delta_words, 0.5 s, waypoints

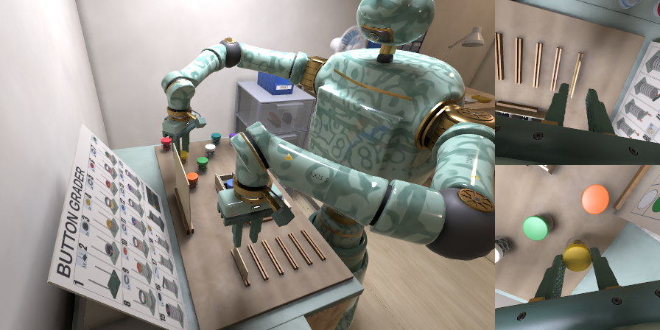R -173 449 727, -1 100 0, -38 -1 -92, 37. L 33 422 369, 0 100 0, -92 0 -39, 26. Base. Camera 552, 5 55 83, 100 -9 0

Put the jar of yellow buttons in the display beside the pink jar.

R right 186 up 19 near 33 tipright 1 close 3 L right 0
